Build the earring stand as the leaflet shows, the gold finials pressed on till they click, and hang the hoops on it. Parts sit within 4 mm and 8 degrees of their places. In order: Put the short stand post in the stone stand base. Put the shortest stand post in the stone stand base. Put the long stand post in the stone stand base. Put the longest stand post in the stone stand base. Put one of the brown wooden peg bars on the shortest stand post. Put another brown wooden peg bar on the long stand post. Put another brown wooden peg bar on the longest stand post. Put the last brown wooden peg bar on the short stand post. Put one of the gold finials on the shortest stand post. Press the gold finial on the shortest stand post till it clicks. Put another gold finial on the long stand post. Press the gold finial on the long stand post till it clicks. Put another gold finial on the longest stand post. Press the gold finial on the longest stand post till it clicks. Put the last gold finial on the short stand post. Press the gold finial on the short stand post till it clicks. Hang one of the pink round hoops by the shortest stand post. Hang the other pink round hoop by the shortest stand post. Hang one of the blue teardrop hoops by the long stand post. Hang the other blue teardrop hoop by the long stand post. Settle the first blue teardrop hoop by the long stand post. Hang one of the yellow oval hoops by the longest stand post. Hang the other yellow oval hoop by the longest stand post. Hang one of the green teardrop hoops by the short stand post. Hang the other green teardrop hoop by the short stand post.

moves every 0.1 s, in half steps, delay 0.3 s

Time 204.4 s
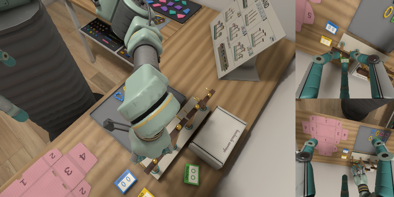C559 R430565286500600500586500551142t500418647i571541647m429541647e364517265 L499619279497600500471499596032t500525647i520488647m480488647e489571347

L452538614t500499500i500501500
L456540615501500504500e522534604
L459542616e516534604
L465542616e511532604
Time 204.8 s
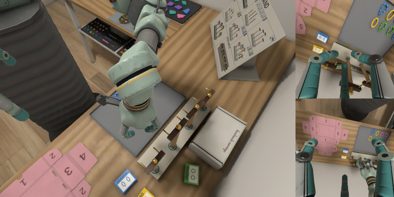C559 R430565286500600500586500551142t500418647i571541647m429541647e364517265 L491623296495600501472498596037t500527647i523486647m477486647e497575363

L468544616
L472544618
L476544619501498501500
L479544619
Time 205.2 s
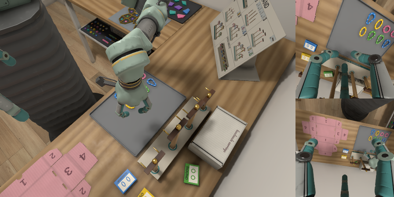C559 R430565286500600500586500551142t500418647i571541647m429541647e364517265 L485630315493600501473497596037t500526647i523487647m477486647e501580381

L480544618500498500500
L482546617e489496613
L486546615500500497500e485490611
L489548616499500496500
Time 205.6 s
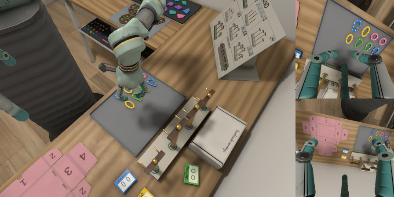C559 R430565286500600500586500551142t500418647i571541647m429541647e364517265 L482638335493600501472497596037t500526647i523487647m477486647e503582400

L492552613500502494500
L494554606499502493500
L496556590500504492500
L497552571499504490500
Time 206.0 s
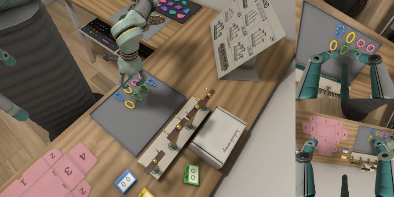C559 R430565286500600500586500551142t500418647i571541647m429541647e364517265 L480646354494600500471498596037t500526647i523487647m477486647e501580419

L497536544
hold
hold
hold
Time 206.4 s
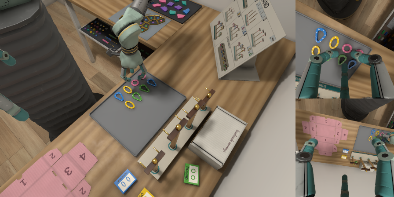C559 R430565286500600500586500551142t500418647i571541647m429541647e364517265 L480656369499600500473500596037t500526647i523487647m477486647e499575432

hold
hold
hold
L499498499
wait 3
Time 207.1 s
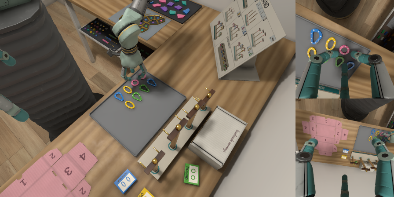C559 R430565286500600500586500551142t500418647i571541647m429541647e364517265 L480657370500600500473500596037t500526647i523487647m477486647e498574434

L499498501
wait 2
L497518500
L497536500
L497550500
L497548500
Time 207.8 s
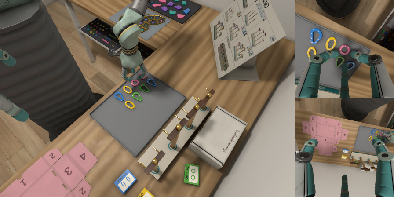C559 R430565286500600500586500551142t500418647i571541647m429541647e364517265 L481657370500600500473500596037t500526647i523487647m477486647e498574434

L497538500
L497528500
L497516500
hold
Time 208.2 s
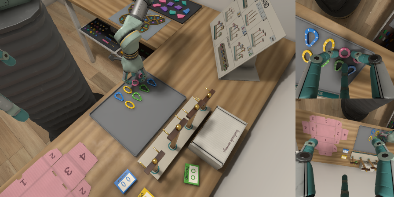C559 R430565286500600500586500551142t500418647i571541647m429541647e364517265 L481664370500600500473500596037t500526647i523487647m477486647e496579433

hold
L497498503
hold
hold
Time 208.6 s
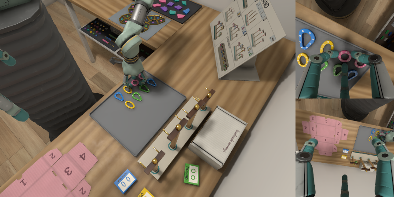C559 R430565286500600500586500551142t500418647i571541647m429541647e364517265 L481669369500600500473500596037t500526647i523487647m477487647e495582433

Lt500495500i495503500m505503500
hold
Lt500495500i495503500m505503500
Lt500498499i497502498m503502498
Lt500495498i493504496m507505496
Lt500495497i492504496m508505496
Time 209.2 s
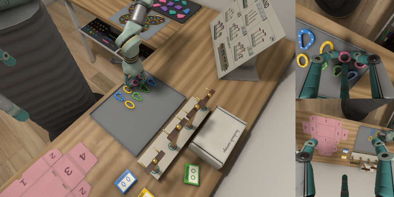C559 R430565286500600500586500551142t500418647i571541647m429541647e364517265 L480669370500600500473500596032t500524647i521488647m479488647e495582433

Lt500495498i493504497
hold
hold
L499488501500502500500
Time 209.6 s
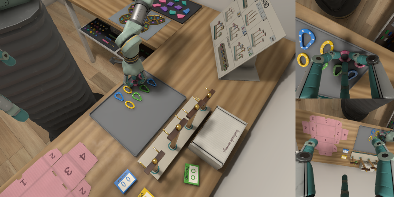C559 R430565286500600500586500551142t500418647i571541647m429541647e364517265 L481668370500600500473500596024t500519645i518490645m483491645e495582433

L499478501501504499500
L501466499502508496500
L507462496503516494500
L520464492506526489500
L532470490508534485500
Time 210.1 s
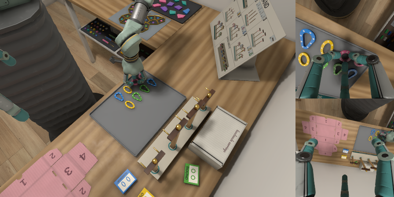C559 R430565286500600500586500551142t500418647i571541647m429541647e364517265 L481667370500600500475500597023t500520645i517491645m483491646e496581433

L542478486512538481500
L549482482512540478500
L553486481514538477500
L555488480515538475500
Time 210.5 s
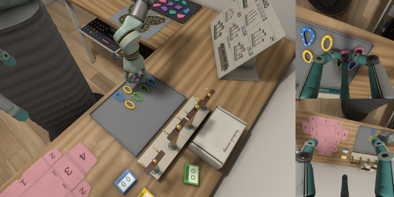C559 R430565286500600500586500551142t500418647i571541647m429541647e364517265 L485661368507600503489498599023t500520645i517491645m483491646e497579431

L553488481517536474500
L552488480517536474500
L549488480517536471500
L549490480518536473500
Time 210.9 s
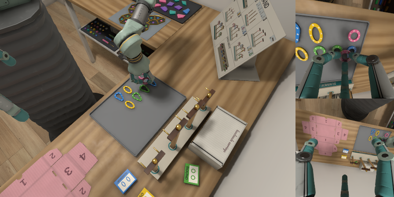C559 R430565286500600500586500551142t500418647i571541647m429541647e364517265 L494660365521598507510490599023t500520645i517491645m483491646e498581427

L546490480518534473500
L545488481518534473500
L539488481520534471500
L538488482520534471500
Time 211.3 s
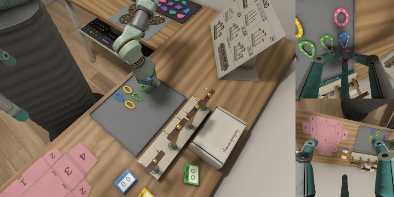C559 R430565286500600500586500551142t500418647i571541647m429541647e364517265 L503658362538592511528478593023t500520645i517491645m483491646e498584422

L535488482520534471500
L533488483520532471500
L532488482520532471500
L531488483521532470500
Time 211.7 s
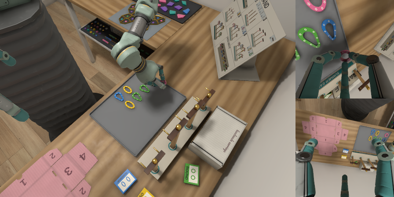C559 R430565286500600500586500551142t500418647i571541647m429541647e364517265 L511657358554583511541462583023t500520645i517491645m483491646e497588417

L528486483521534470500
L526486484521534470500
L523486484523534471500
L521486484523532471500
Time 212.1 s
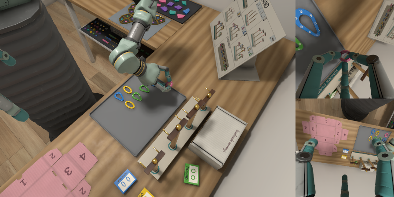C559 R430565286500600500586500551142t500418647i571541647m429541647e364517265 L517655355569572509548446570023t500520645i517491645m483491646e496590414

L521486484523532471500
L519486485523532471500
L518486487523532471500
L516486488524532473500
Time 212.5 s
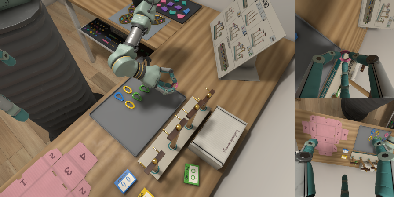C559 R430565286500600500586500551142t500418647i571541647m429541647e364517265 L522653352581559502549430552023t500520645i517491645m483491646e496591412

L515486487524532473500
L515486487524532473500
L513486488524532473500
L513486488524530473500
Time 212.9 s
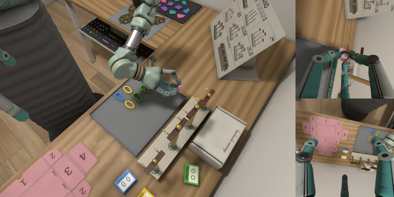C559 R430565286500600500586500551142t500418647i571541647m429541647e364517265 L526650349589545493544417533023t500520645i517491645m483491646e496591411

L510488488524530473500
L512488486525530474500
L510488488525532474500
L512488489525532474500
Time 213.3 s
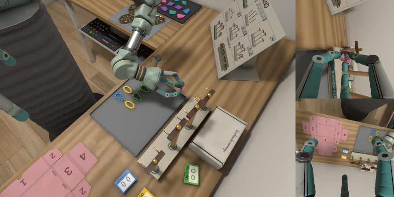C559 R430565286500600500586500551142t500418647i571541647m429541647e364517265 L528648347593532482535407514023t500520645i517491645m483491646e497590410

L510488488525532474500
L510488488528532474500
L510488488528532474500
L512490489528532474500e515476489
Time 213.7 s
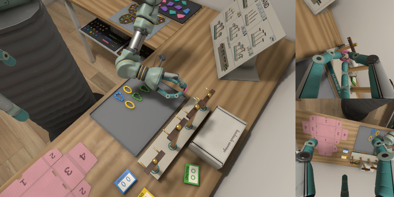C559 R430565286500600500586500551142t500418647i571541647m429541647e364517265 L531647344593522469521402495023t500520645i517491645m483491646e498588410

L512492489527532476500
L513492488528530477500
L513494488528530477500
L513494488529530479500
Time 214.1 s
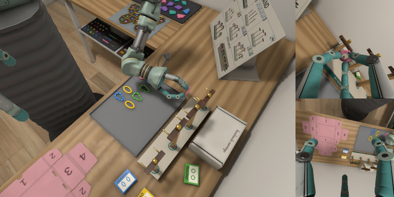C559 R430565286500600500586500551142t500418647i571541647m429541647e364517265 L533645341588514455504403478023t500520645i517491645m483491646e500585410

L513496491528528480500
L512496492525524483500
L507496493516516488500
hold
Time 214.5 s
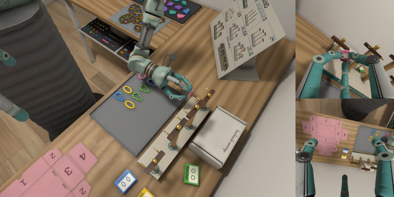C559 R430565286500600500586500551142t500418647i571541647m429541647e364517265 L535645339581511442486408463023t500520645i517491645m483491646e502580409

hold
hold
L506498497
L512500492
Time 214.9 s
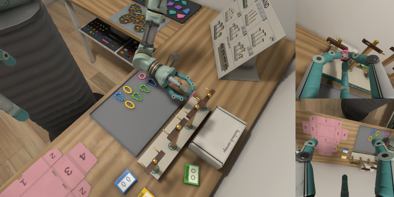C559 R430565286500600500586500551142t500418647i571541647m429541647e363517265 L537645337576511436476413457023t500520645i517491645m483491646e504577409

L520504487
L524504481
L522506483
L518506484
L510508491
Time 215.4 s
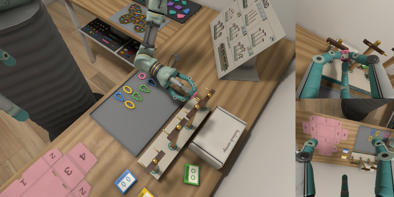C559 R430565286500600500586500551142t500418647i571541647m429541647e363517265 L539645336576511436476413457023t500520645i517491645m483491646e504578408

L503506494
L497504500
hold
hold
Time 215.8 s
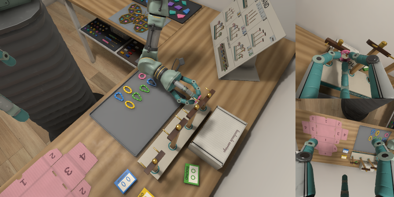C559 R430565286500600500586500551142t500418647i571541647m429541647e364517265 L542647333576511436476413457023t500520645i517491645m483491646e503579405

hold
Lt500504502i502499500m498499500
Lt500506502
Lt500507502
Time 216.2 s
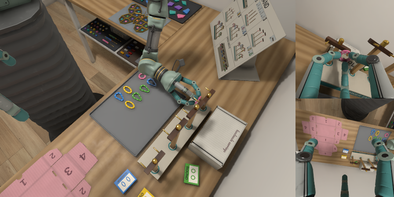C559 R430565286500600500586500551142t500418647i571541647m429541647e363517265 L542648333576511436476413457023t500520645i517491645m483491646e503580405

Lt500502500i503498500m497498500
Lt500498500i501499501m498499501
Lt500497499m499499501
Li499500501
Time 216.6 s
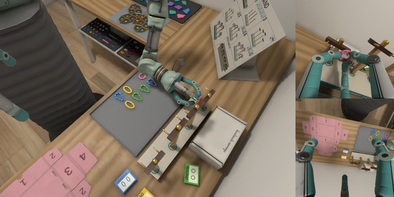C559 R430565286500600500586500551142t500418647i571541647m429541647e363517265 L542648333576511436476413457029t500525647i519490645m482490646e503580405

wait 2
Li500499500
L490496507t500504500i504498500m497498500
L478494517499498501500
L463492528498494507500t500503500i503498500
L457490533495488515500
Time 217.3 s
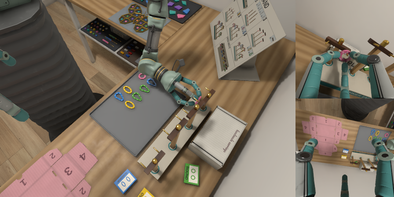C559 R430565286500600500586500551142t500418647i571541647m429541647e364517265 L542648333576511436476413457030t500523646i519489646m480489647e503579405

L457492533493482522500e502490520
L460494531492476529500e502490514
L465496527490472534500
L469498525490470536500
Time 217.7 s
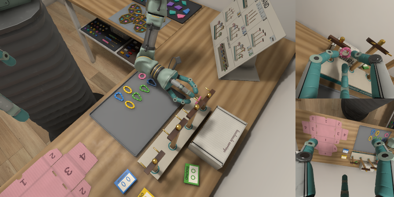C559 R430565286500600500586500551142t500418647i571541647m429541647e364517265 L538647337578513438481412457037t500527647i523487646m477487647e503579408

L471502524490470536500
L471506524491472535500
L472506526491472535500
L472508526491472535500
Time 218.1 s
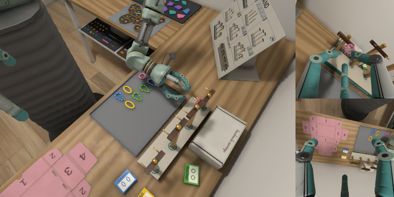C559 R430565286500600500586500551142t500418647i571541647m429541647e363517265 L533647342582525449503408460037t500527647i523487646m477487647e504577411

L473508524491470535500
L473510524493470536500
L472510526493470536500
L473510527493470536500
